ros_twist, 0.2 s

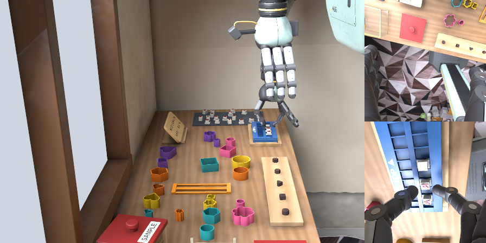R 260 -336 60, 9 0 -100, -98 20 -8, 20, tips 0 -19 145, 23 98 134, 0 18 146, -23 97 134. L 417 357 409, 0 0 -100, 0 -100 0, 126, tips 0 76 145, 23 -74 147, 0 -74 147, -23 -74 147. Base. Camera 688 1465 726, -6 -94 -33, -100 8 -5

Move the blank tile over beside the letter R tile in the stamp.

right_twist: {linear: {x: -0.008, y: -0.050, z: 0.036}, angular: {x: 0.00, y: 0.24, z: 0.05}}
right_gripper: {position: 0.018}
right_thumb: {thumb_x: 0.000, thumb_y: 0.000, thumb_z: 0.000}
right_index: {index_x: 0.000, index_y: -0.010, index_z: 0.005}
right_middle: {middle_x: 0.000, middle_y: 0.000, middle_z: 0.000}
right_ring: {ring_x: 0.000, ring_y: -0.007, ring_z: 0.012}
left_twist: {linear: {x: 0.000, y: 0.000, z: 0.000}, angular: {x: 0.00, y: 0.00, z: 0.00}}
left_gripper: {position: 0.126}
left_thumb: {thumb_x: 0.000, thumb_y: 0.000, thumb_z: 0.000}
left_index: {index_x: 0.000, index_y: 0.000, index_z: 0.000}
left_middle: {middle_x: 0.000, middle_y: 0.000, middle_z: 0.000}
left_ring: {ring_x: 0.000, ring_y: 0.000, ring_z: 0.000}
cmd_vel: {linear: {x: 0.000, y: 0.000}, angular: {z: 0.00}}
